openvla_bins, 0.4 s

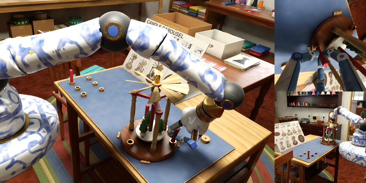R 129 143 801, -41 53 74, -59 -77 22, 9, tips 0 -12 145, 11 8 146, -10 8 146. Base. Camera 606, 9 -85 -52

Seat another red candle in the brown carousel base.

128 127 127 128 128 128 20 128 122 130 140 133 134 116 134 135 128 128 128
